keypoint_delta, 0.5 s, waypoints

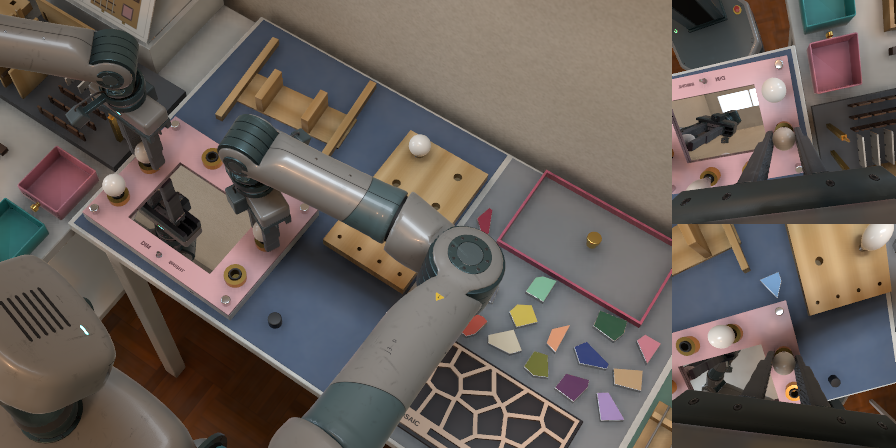R -137 1384 723, 0 100 0, 49 0 -87, 37. L -343 1384 875, 1 100 0, -78 1 63, 38. Base. Camera 2226, -1 88 47, 100 2 0

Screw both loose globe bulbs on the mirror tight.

R500500501538501500462500496 L499500500530500512470500484 B500500500
